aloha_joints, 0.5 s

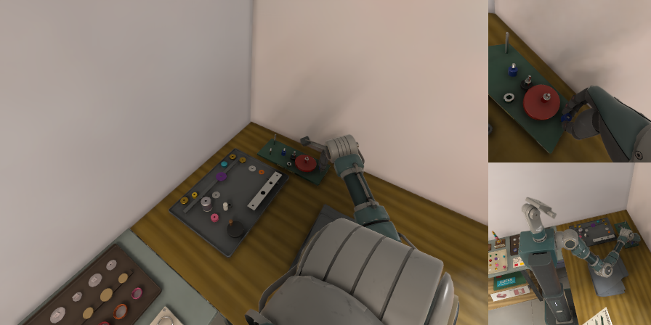R joints -20 33 49 93 19 -69 34, 274 -661 51, 3 1 -100, 35 -94 0, 9, tips 14 35 125, 24 58 125, 7 59 125, -10 43 56, -22 42 51. Torso joints 764. Base. Head -46 48. Camera 105 -62 683, 47 -48 -74, -72 -70 0
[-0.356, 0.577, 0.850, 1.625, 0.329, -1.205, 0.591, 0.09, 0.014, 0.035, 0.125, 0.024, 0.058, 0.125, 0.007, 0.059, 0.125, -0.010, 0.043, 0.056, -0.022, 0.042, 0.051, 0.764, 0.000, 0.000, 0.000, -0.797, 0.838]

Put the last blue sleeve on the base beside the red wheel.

[-0.344, 0.562, 0.831, 1.590, 0.311, -1.161, 0.591, 0.00, 0.015, 0.040, 0.124, 0.023, 0.055, 0.125, 0.007, 0.057, 0.125, -0.010, 0.043, 0.056, -0.022, 0.042, 0.051, 0.764, 0.000, 0.000, 0.000, -0.797, 0.838]
